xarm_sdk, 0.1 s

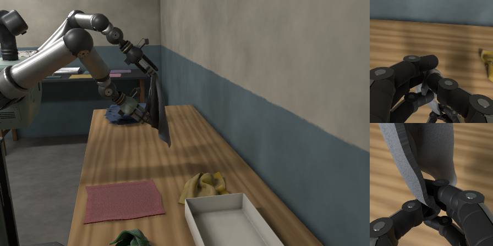R 607 -6 222, 70 23 -67, 30 -95 -1, 0, tips 0 -9 146, 23 -7 143, 0 8 149, -23 -4 143. L 652 28 435, 70 -1 -72, -1 -100 0, 1, tips 0 4 142, 23 -2 143, 0 -15 148, -23 -3 144. Base. Camera 488 -1581 674, 19 94 -29, 98 -19 0
right.set_servo_cartesian([607.3, -5.8, 222.1, -179.1, -47.8, 16.8])
right.set_gripper_position(0)
right.move_thumb(0.0, -9.0, 145.8)
right.move_index(23.0, -6.9, 143.1)
right.move_middle(0.0, 8.1, 148.7)
right.move_ring(-23.0, -4.3, 143.4)
left.set_servo_cartesian([651.7, 28.4, 435.1, -179.8, -44.3, -0.9])
left.set_gripper_position(8)
left.move_thumb(0.0, 3.8, 142.1)
left.move_index(23.0, -2.1, 143.5)
left.move_middle(0.0, -15.1, 147.9)
left.move_ring(-23.0, -2.6, 143.6)
base.move(0.0, 0.0, 0.0)

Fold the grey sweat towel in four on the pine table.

right.set_servo_cartesian([596.8, -21.3, 225.8, -179.1, -46.6, 17.3])
right.move_thumb(0.0, 8.5, 136.7)
right.move_index(23.0, -7.7, 142.7)
right.move_middle(0.0, -6.9, 142.7)
right.move_ring(-23.0, -5.1, 142.5)
left.set_servo_cartesian([637.9, 41.7, 428.9, -179.3, -43.2, -3.2])
left.set_gripper_position(0)
left.move_thumb(0.0, -3.4, 138.6)
left.move_index(23.0, -2.9, 143.5)
left.move_middle(0.0, -2.6, 143.5)
left.move_ring(-23.0, -2.4, 143.1)
base.move(0.0, -0.1, 0.0)
